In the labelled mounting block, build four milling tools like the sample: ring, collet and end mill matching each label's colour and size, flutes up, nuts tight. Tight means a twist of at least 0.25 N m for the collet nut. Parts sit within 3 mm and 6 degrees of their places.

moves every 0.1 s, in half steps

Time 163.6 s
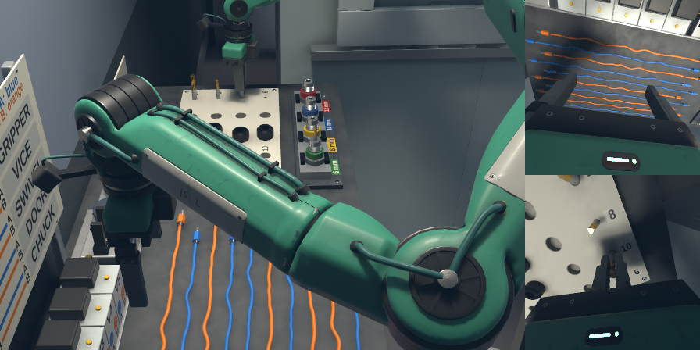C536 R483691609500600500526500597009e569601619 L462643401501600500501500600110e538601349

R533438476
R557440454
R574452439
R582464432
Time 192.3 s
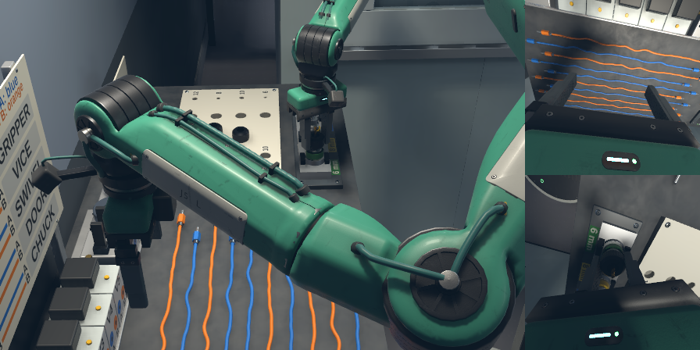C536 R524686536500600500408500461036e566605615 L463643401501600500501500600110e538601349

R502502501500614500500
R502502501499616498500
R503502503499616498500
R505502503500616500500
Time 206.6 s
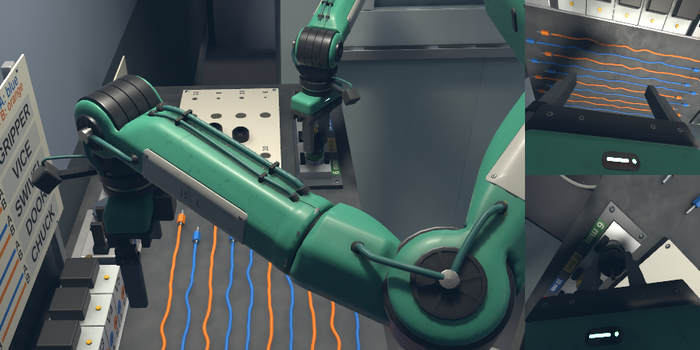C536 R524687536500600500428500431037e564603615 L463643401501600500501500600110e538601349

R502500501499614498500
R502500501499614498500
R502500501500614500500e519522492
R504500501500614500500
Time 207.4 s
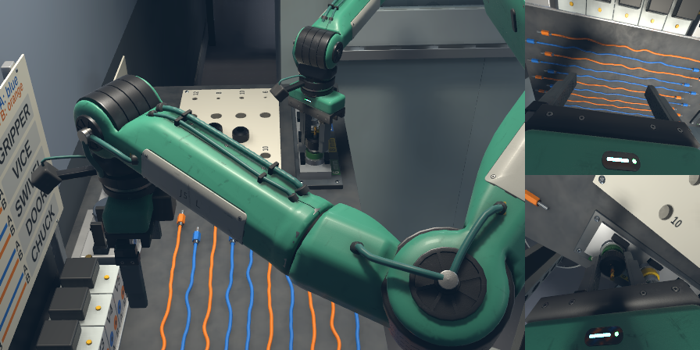C536 R524688536500600500438500578037e575614612 L462643401501600500501500600110e538601349

R504500499499616498500
R506500498499614498500
R506500498498614501500
R506500498498612501500
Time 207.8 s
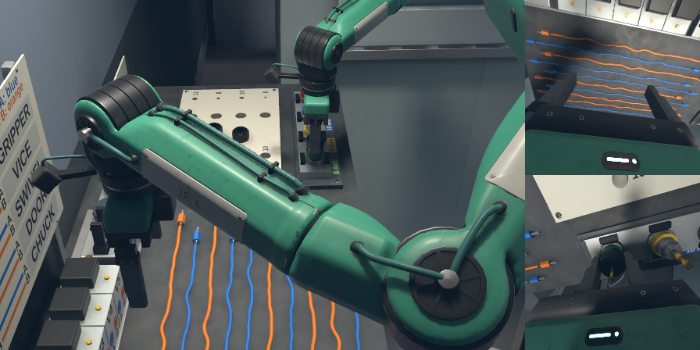C536 R524688537499600500517500599037e583621608 L462643401501600500501500600110e538601349

R506500498498614499500e533536470
R504500499498614499500
R503500497498612499500
R503500497499612498500
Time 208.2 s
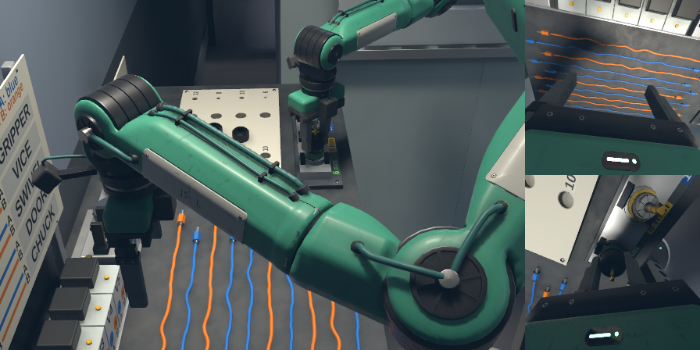C536 R524688537500600500584500554037e591629601 L463643401501600500501500600110e538601349

R503500497499614498500
R503498497498614501500
R503498497498596501500e536536446
R503498497498554501500
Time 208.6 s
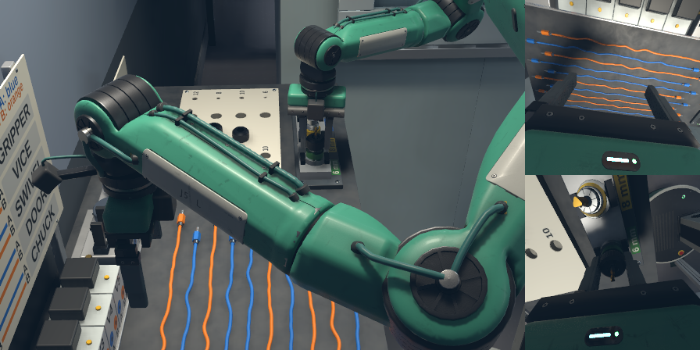C536 R524688537500600500599500483037e601638590 L463643401501600500501500600110e538601349

hold
hold
R501498498500498500510
hold
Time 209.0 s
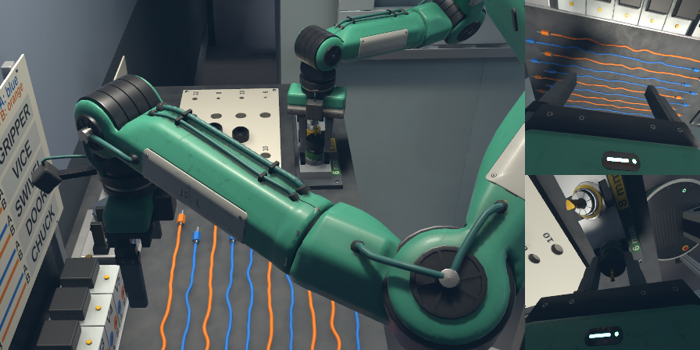C536 R524688536500600500598500481047e601639588 L463643401501600500501500600110e538601349

hold
hold
R502500499500498500500
R502500499500466500500
R502498501500424500500
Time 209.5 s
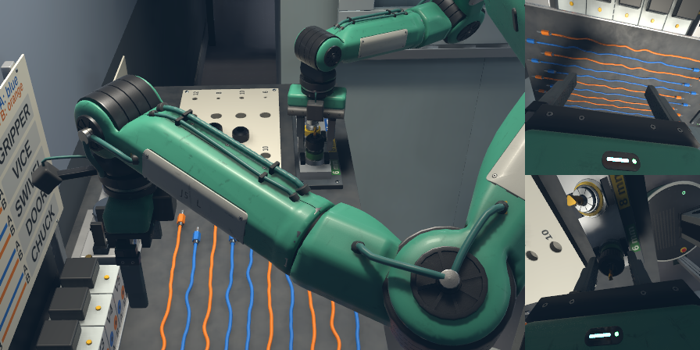C536 R524688536500600500599500490047e600638590 L463643401501600500501500600110e538601349

R501498502500400500500
R501498502500394500500
R502498501500392500500e451456552
R502498501500394500500
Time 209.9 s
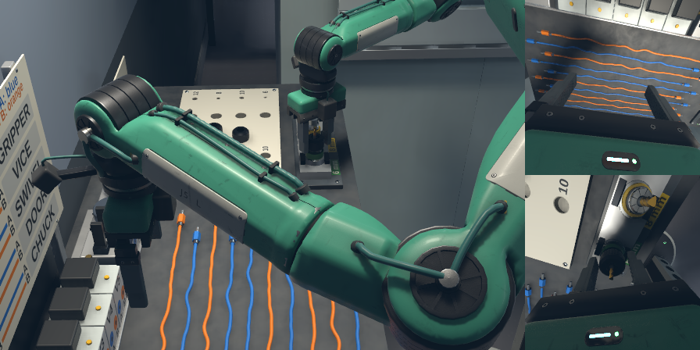C536 R524688536500600500579500561047e591629601 L463643401501600500501500600110e538601349

R502498501500396500500
R502498499500396500500
R502498499500396500500
R502498499500394500500
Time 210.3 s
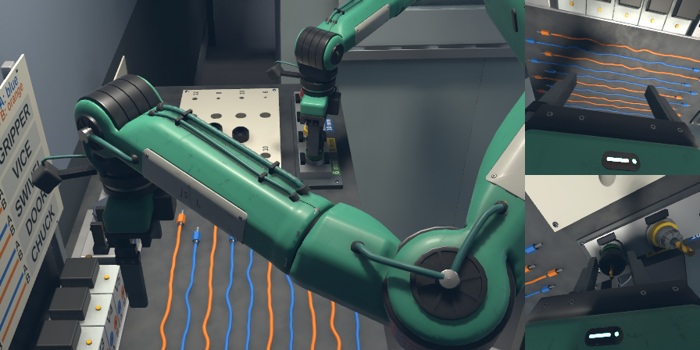C536 R524688536499600500514500599047e583622608 L463643401501600500501500600110e538601349

R502498499500394500500
R502498499500394500500
R502500499500396500500
R502498501500394500500
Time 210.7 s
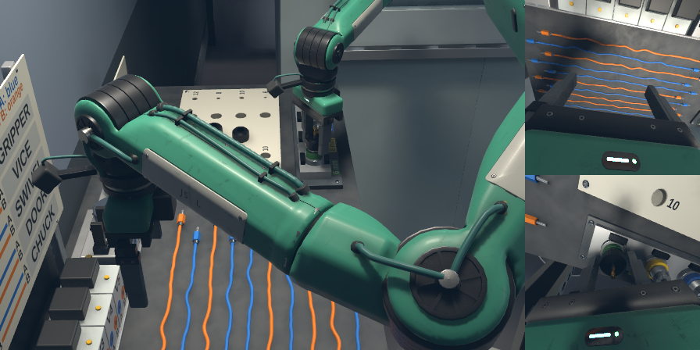C536 R524688536500600500441500581047e576615612 L463643401501600500501500600110e538601349

R502498501500394500500
R502498499500396500500
R502498499500394500500
R502498499500394500500
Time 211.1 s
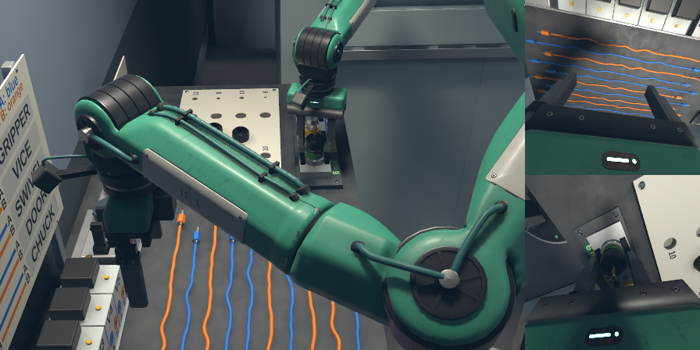C536 R524688536500600500401500516047e570610614 L463643401501600500501500600110e538601349

R502498499501394502500
R502500501501394502500
R502498499500394500500e468472505
R502498499500394500500
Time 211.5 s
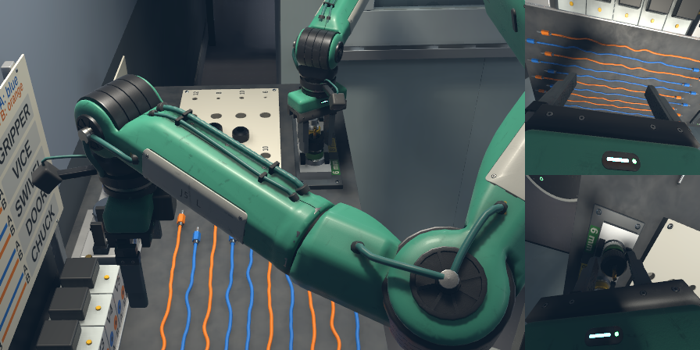C536 R524688536500600500418500442047e565604615 L463643401501600500501500600110e538601349

R502498499500394500500
R502498501501396502500
R500498500501394502500
R502498499500394500500
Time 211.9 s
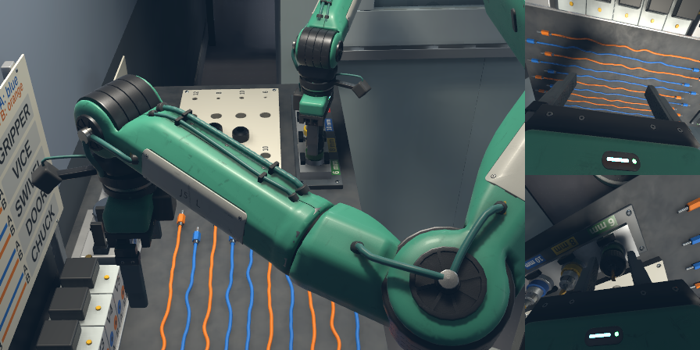C536 R524688536500600500483500401047e560599616 L463643401501600500501500600110e538601349

R502498499500396500500
R502498501500398500500
R502498501500428500500
hold
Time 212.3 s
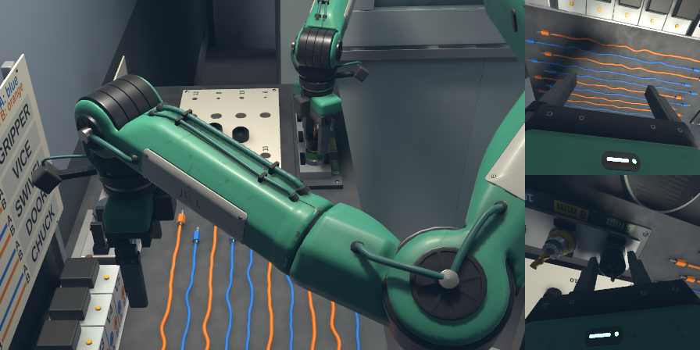C536 R524688536500600500549500413047e556595616 L463643401501600500501500600110e538601349

hold
R504500499500500500500
R502500499500500500478
hold
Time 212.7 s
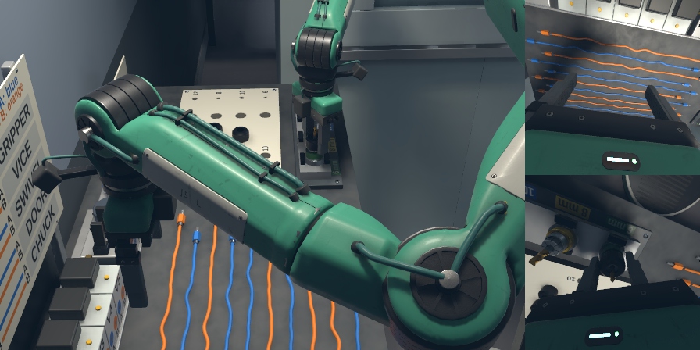C536 R524688536501600500551499414037e556595616 L463643401501600500501500600110e538601349

R502498499
hold
R502498499501504502500
R502498499500538500500
R502498499500582500500
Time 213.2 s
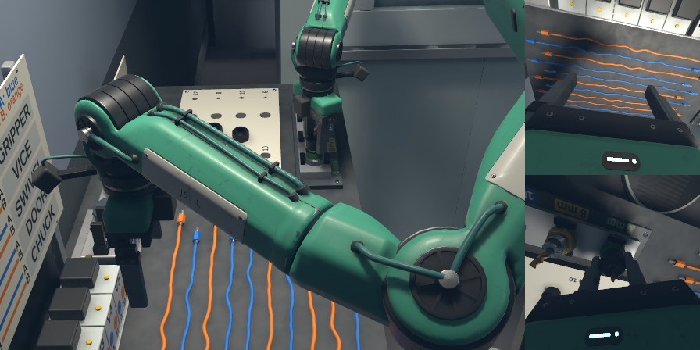C536 R524688536500600500541500409037e556596616 L463643401501600500501500600110e538601349

R502498499500606500500
R502498499500612500500
R502498499500614500500
R502498499500614500500
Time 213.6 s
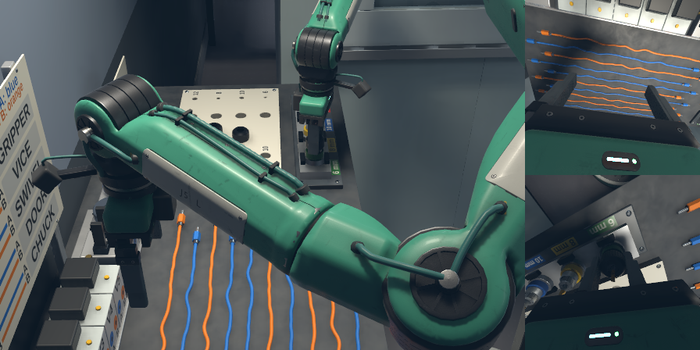C536 R524688536500600500464500407037e562601616 L463643401501600500501500600110e538601349

R502498499499614498500
R502498501499614498500e517520495
R502498501500614500500
R502498501500614500500
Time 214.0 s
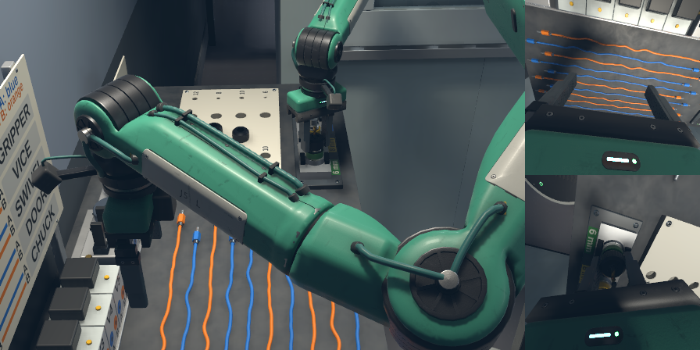C536 R524688536500600499406499465037e567606615 L463643401501600500501500600110e538601349

R504498501499614498500
R504498501499614498500
R504498501499612498500
R504498501499614498500
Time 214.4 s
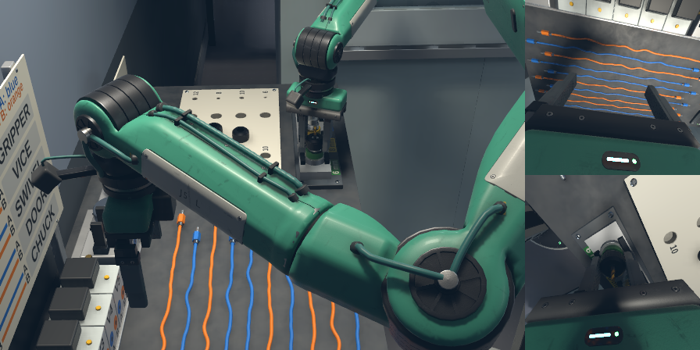C536 R524688536499600499411500545037e573611613 L462643401501600500501500600110e538601349

R504498499499616498500
R504498499499614498500
R506498498499612498500
R506498498499614498500e527532480
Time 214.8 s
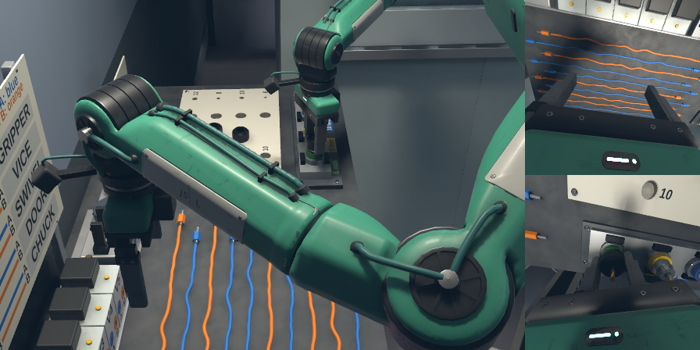C536 R524688537499600500474500597037e579618610 L463643401501600500501500600110e538601349

R506498498498614499500
R506498498498614499500
R506498498499614498500
R503498497499614498500
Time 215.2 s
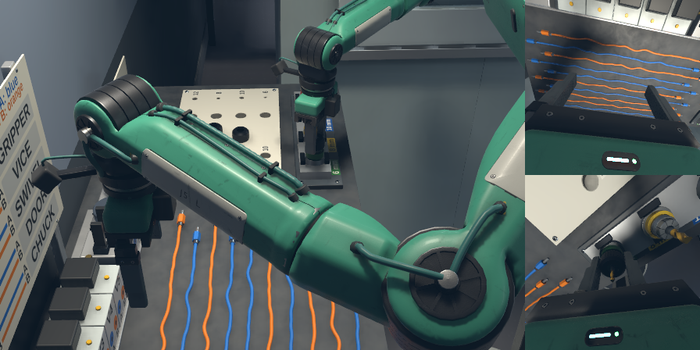C536 R524688537500600500554500584037e587625605 L463643401501600500501500600110e538601349

R503498497500614500500
R503498497498610501500e540542453
R503498497498576501500
R503498497498534501500
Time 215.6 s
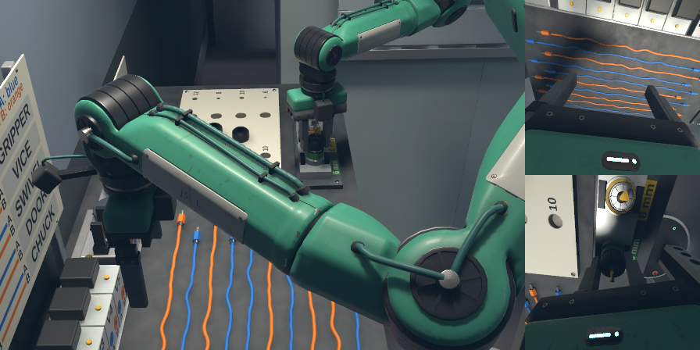C536 R524688537500600500596500526037e595633597 L463643401501600500501500600110e538601349

hold
hold
R503498497500498500510
hold
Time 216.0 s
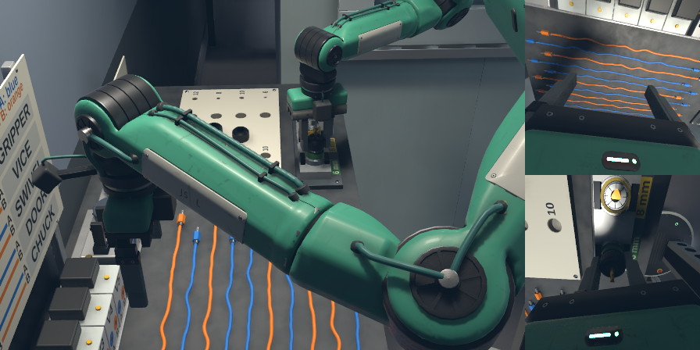C536 R524688537500600501597500523037e596634596 L463643401501600500501500600110e538601349

hold
hold
hold
hold
R502498499498498499500
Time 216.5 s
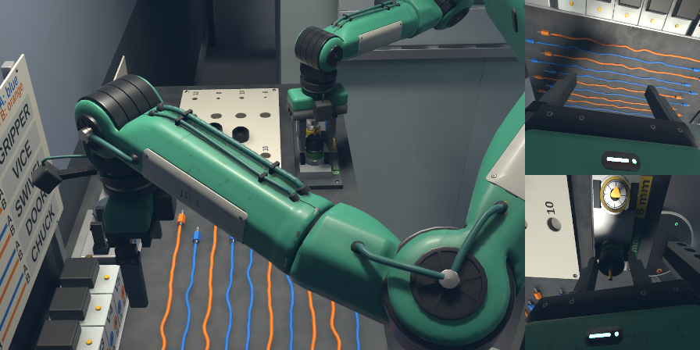C536 R524688536500600500597500524047e596634596 L463643401501600500501500600110e538601349

R500498500500466500500
R501500502500424500500
R501500502500398500500
R502498501500392500500
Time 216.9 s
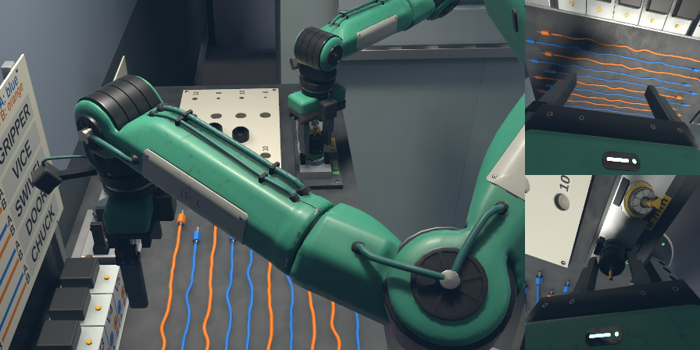C536 R524688536500600500576500565047e590629601 L463643401501600500501500600110e538601349

R502498499501394502500e454458536
R502498499500396500500
R502498501500394500500
R502498501500394500500
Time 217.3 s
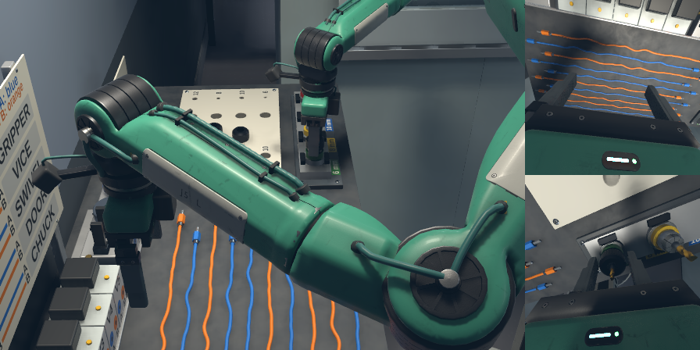C536 R524688536500600500509500600047e582621608 L463643401501600500501500600110e538601349

R502498499500394500500
R502498499500394500500
R502498499500394500500
R502498499500394500500
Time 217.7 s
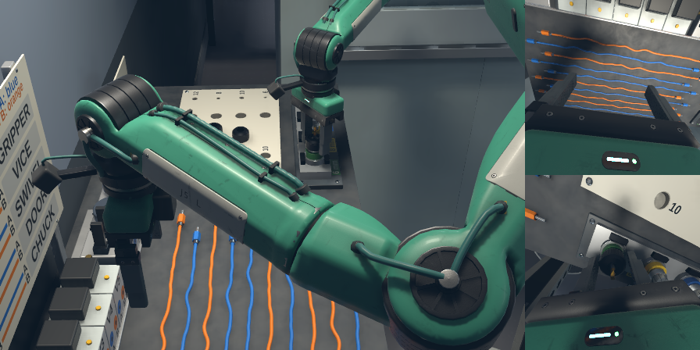C536 R524688536500600500436500577047e575614612 L463643401501600500501500600110e538601349

R502498501500394500500
R502498501500394500500
R502498499501394502500
R502498499501394502500
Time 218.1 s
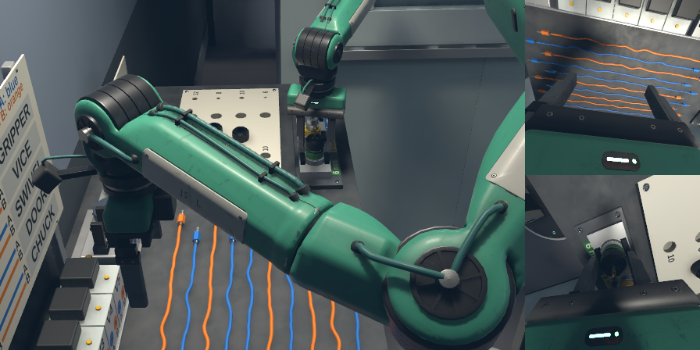C536 R524688536500600500400500509047e570609614 L463643401501600500501500600110e538601349

R502498499500394500500
R502498499500394500500
R502500499500394500500
R502500499500394500500
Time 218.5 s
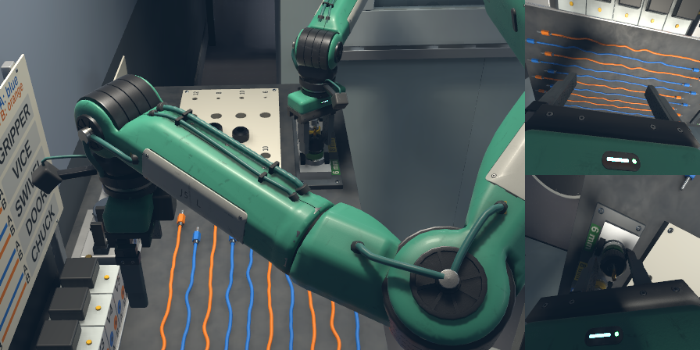C536 R524688536500600500422500437047e565604615 L463643401501600500501500600110e538601349

R502498499501392502500e470474503
R502498501501396502500
R502498501500430500500
R502498501500468500500
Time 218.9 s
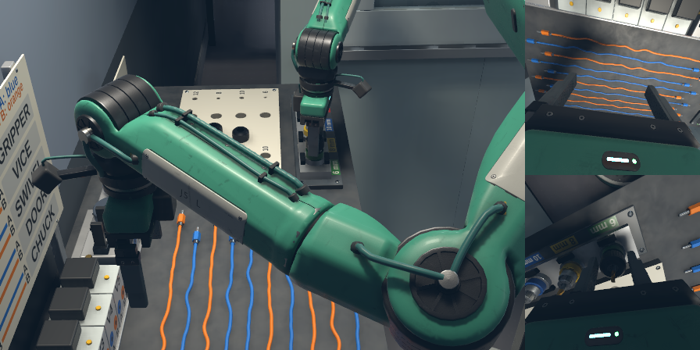C536 R524688536500600500480500402047e560599616 L463643401501600500501500600110e538601349

R502498499
hold
R502498499500502500478
hold
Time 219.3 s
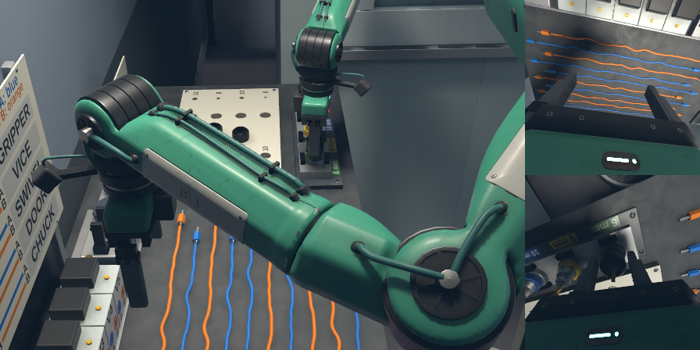C536 R524688536500600500483500401038e559599616 L463643401501600500501500600110e538601349

hold
hold
R502498499500502500500
R502500499500536500500
R502500499500578500500
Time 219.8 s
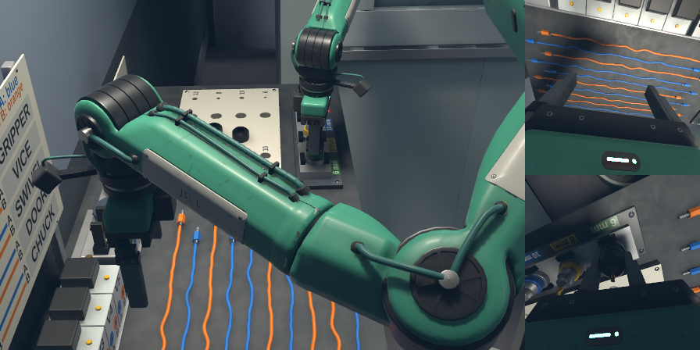C536 R524688536500600500474500404036e560600616 L463643401501600500501500600110e538601349

R502500499500602500500
R502500499498606501500
R502500499498606501500
R502500501499606498500
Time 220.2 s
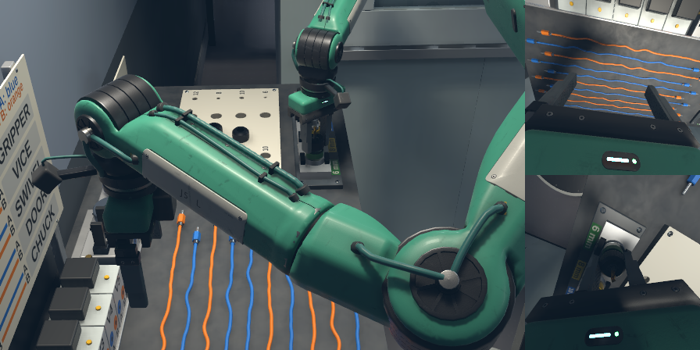C536 R524688536500600500414499448036e565605615 L463643401501600500501500600110e538601349

R502500501499608498500
R502500501500608500500
R504500501500606500500
R504500501499606498500
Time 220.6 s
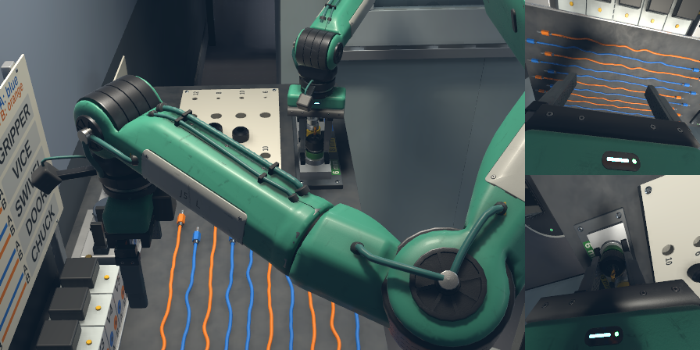C536 R524688536500600500403500523036e571610614 L463643401501600500501500600110e538601349

R504500501499608498500e522524489
R504500501499608498500
R504500499499608498500
R504500499500608500500
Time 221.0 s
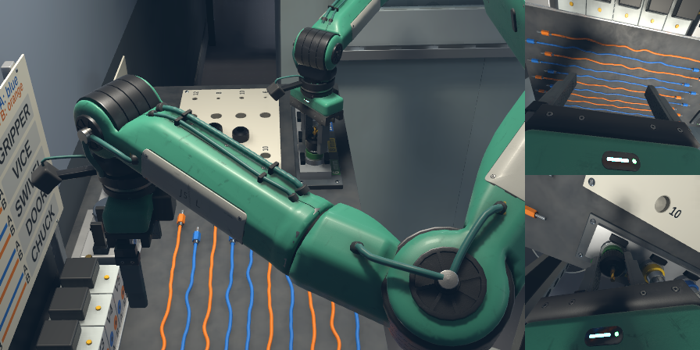C536 R524688536500600500448500586036e576615611 L462643401501600500501500600110e538601349

R506500498498606501500
R506500498498606499500
R506500498498608499500
R504500499499608498500e530534475
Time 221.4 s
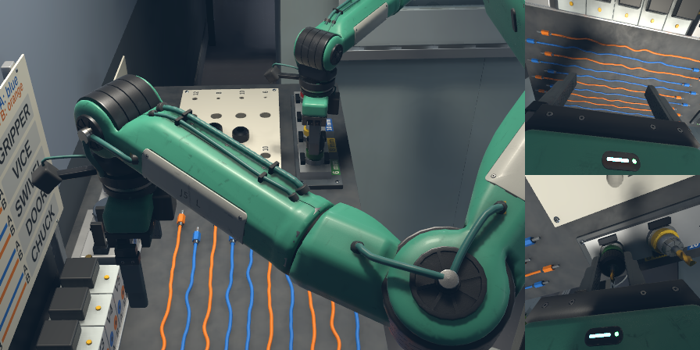C536 R524688537499600500523500597036e584622607 L463643401501600500501500600110e538601349

R504500499499608498500
R504500499498606499500
R503500497498608501500
R503500497498606501500
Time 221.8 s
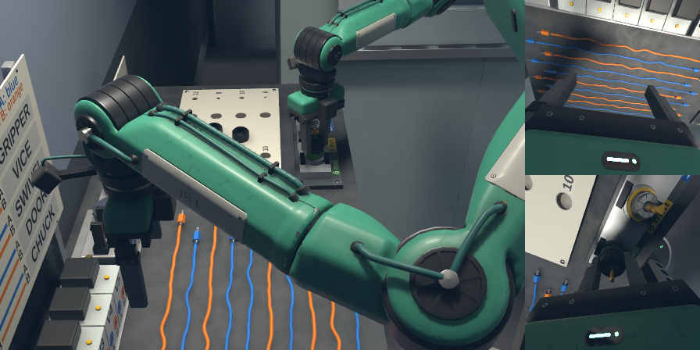C536 R524688537500600500586500552036e592630600 L463643401501600500501500600110e538601349

R503500497498592501500
R503500497500574500500e525528464
R503500497499556498500
R503500497498540499500
